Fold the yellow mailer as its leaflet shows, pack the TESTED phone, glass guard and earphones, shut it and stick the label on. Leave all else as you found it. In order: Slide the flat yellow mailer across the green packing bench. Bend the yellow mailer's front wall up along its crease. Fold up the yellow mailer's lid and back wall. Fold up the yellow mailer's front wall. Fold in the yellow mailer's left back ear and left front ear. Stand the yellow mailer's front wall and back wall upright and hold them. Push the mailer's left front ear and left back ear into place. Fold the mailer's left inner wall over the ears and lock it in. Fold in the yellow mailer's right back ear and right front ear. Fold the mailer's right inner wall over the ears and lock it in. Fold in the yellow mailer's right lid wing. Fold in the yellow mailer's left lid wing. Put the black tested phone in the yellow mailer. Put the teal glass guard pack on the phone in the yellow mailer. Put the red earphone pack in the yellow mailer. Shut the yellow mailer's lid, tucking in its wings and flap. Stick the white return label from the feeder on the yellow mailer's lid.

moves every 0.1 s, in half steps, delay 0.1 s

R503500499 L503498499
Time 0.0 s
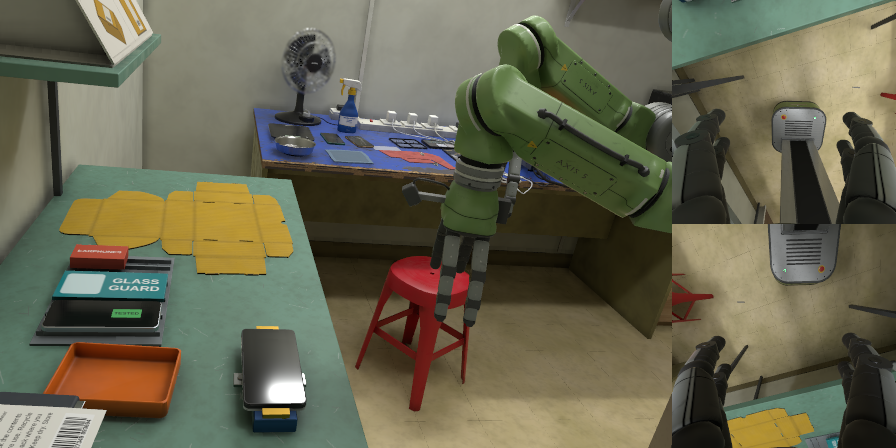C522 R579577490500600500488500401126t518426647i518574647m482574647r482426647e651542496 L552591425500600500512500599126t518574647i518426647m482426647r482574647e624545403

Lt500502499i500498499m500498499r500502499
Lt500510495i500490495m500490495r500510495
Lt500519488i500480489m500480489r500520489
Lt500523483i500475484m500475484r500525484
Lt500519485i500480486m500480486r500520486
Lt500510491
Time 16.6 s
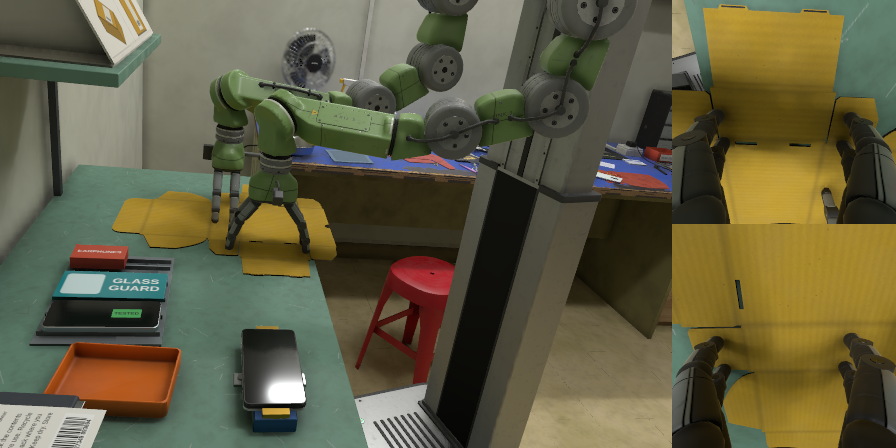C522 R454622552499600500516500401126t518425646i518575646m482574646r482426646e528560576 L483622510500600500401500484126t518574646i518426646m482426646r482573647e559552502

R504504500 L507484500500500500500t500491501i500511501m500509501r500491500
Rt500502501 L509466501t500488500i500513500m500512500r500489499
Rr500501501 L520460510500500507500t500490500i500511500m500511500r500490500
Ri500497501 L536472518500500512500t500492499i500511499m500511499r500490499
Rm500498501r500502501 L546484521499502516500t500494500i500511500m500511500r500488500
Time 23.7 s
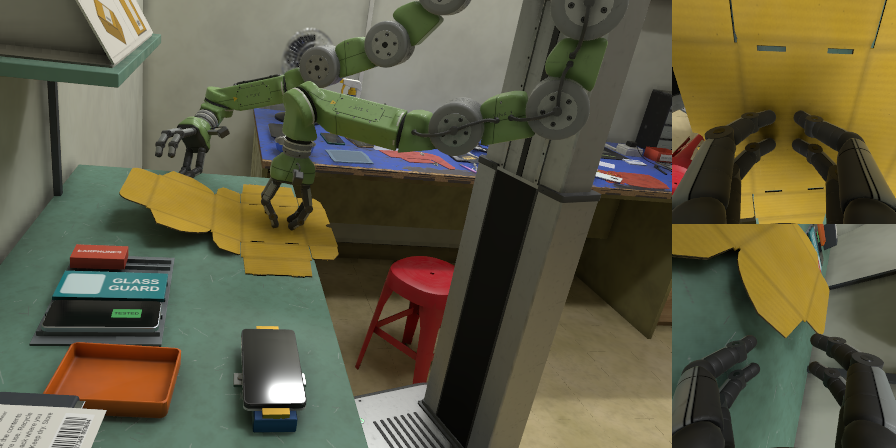C522 R419611578475547415465414463059t518462647i518538647m482538646r482462647e501547608 L488621539492600499401492485020t518518647i518483646m482482646r482518646e565553512

R507498488
R512498470
R513498456499498502500 Li500490503m500491503
R512498451
R508492465495508485500
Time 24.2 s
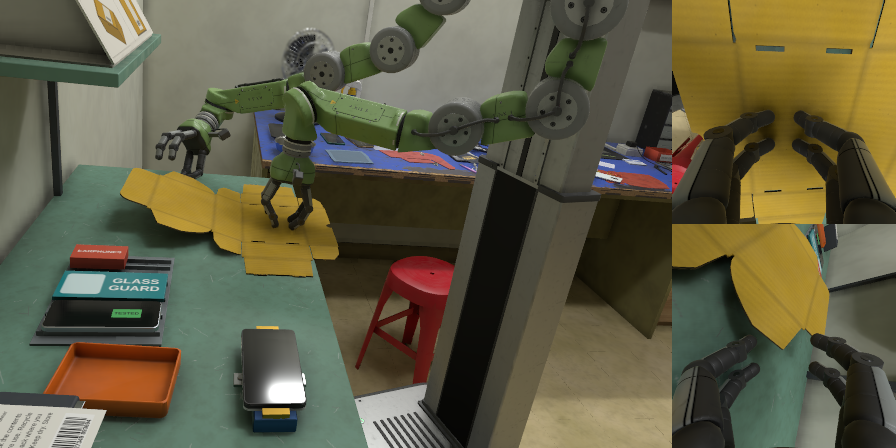C522 R421611572475547415465414463059t518462647i518538647m482538646r482462647e504550605 L488621539493600499401493485020t518518647i518482646m482482646r482518646e565553512

R501482487488520462500
R500474504484530446500
R507472511482534437500 Li500491503
R519472512483530440500 L510514499
R532468506486522447500 L514514499
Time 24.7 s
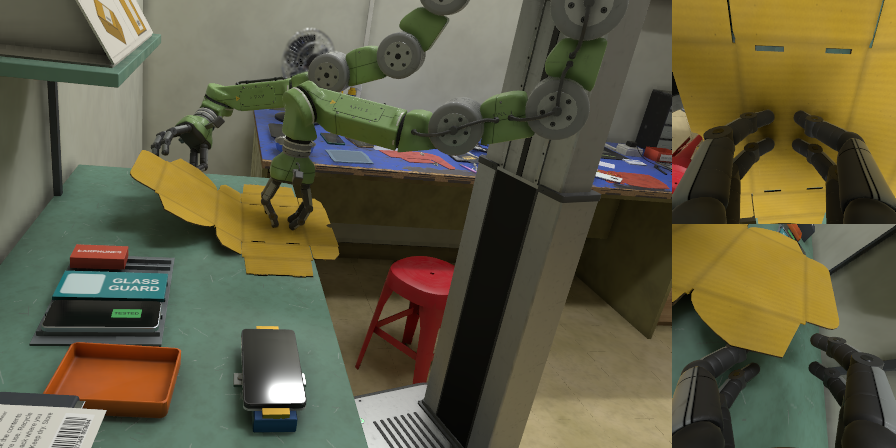C522 R422606570475547415427433484060t518462647i518538647m482538646r482462647e507548603 L488621539493600499401493485021t518518647i518481647m482481647r482518646e565553512

R540468496492506467500 L516514501m500492503
R542470486501488498500
R541472479507476523500
R541474476507470530500 Li500492503
R542478474506470532500e527518486 Le503504499
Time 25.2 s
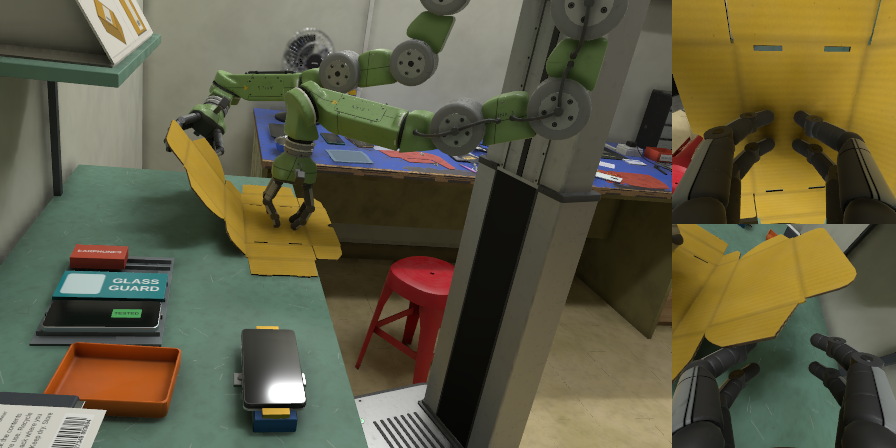C522 R431599568482548414421441484059t518463647i518538647m482538646r482462647e513548601 L489621539493600499401493485021t518518647i518481647m482482647r482518646e566553512

R545484473506470532500 L510514499500500504500
R549488474504470531500t500499500 L510514499500500507500i500493503
R552488473504468531500 Lm500493502
R562492468504466540500 L512514500499500509500
R579494464503460551500t500498500 L512512500498500522500
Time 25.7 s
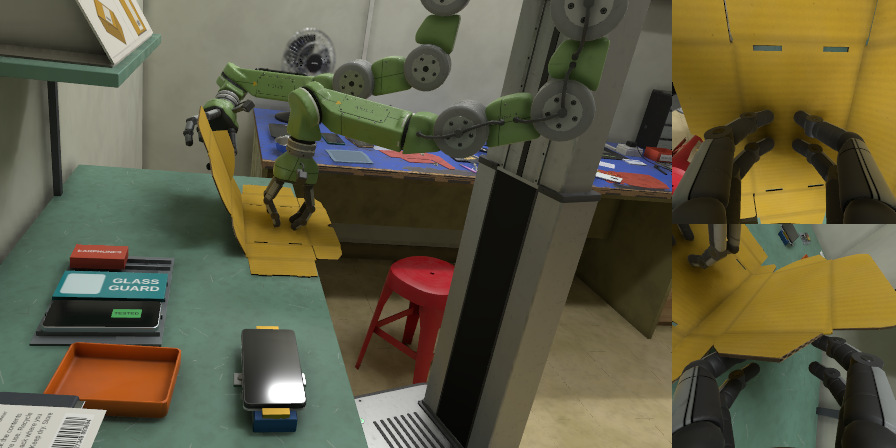C522 R444595561494550414453422459059t518463646i518538647m482538646r482462647e524553596 L489621539489599499402489485021t518518647i518481647m482481647r482518646e569554511

R589498466502458558500 L514512499497500538500i500494502
R590502473500462554500 L519512500497500550500
R578508485498474541500t501499500 L519512500497500559500i500495502m500494501
R563514497500486523500 L516512501493500564500m500494501
R550520503499494509500 L514510499492500563500
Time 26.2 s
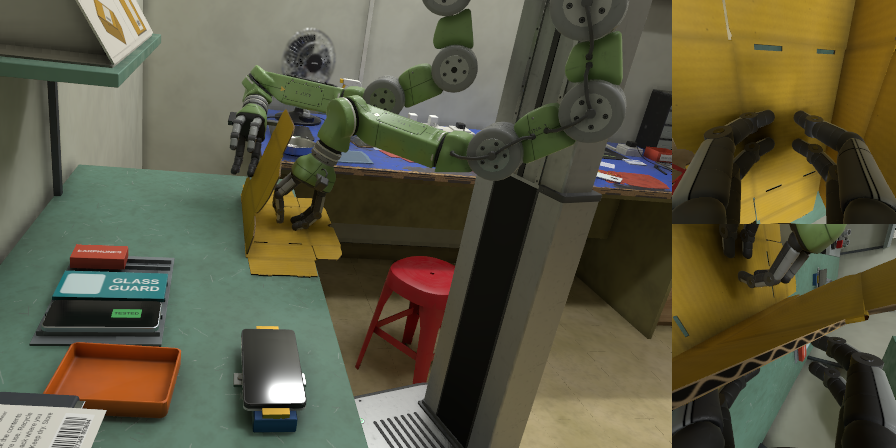C522 R465595555497550413506413450061t518461646i518538647m482538646r482462647e543559591 L491619540451587495414451486020t518518647i518482646m482481647r482518646e591564504

R539522505 L513512498491500560500
R526518504t500500501 L510512499495500546500
R513510501 Lm500495502
hold
R498504499 L497516498
